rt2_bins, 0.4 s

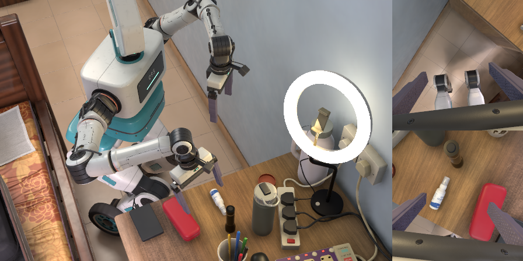R 496 -368 853, 21 3 -98, -45 -88 -12, 128. L 438 -51 936, 0 0 -100, 0 -100 0, 128. Camera 883 -1195 2207, -28 60 -75, 92 38 -5

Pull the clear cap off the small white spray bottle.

0 147 147 127 105 117 91 80 134 102 110 112 85 108 28
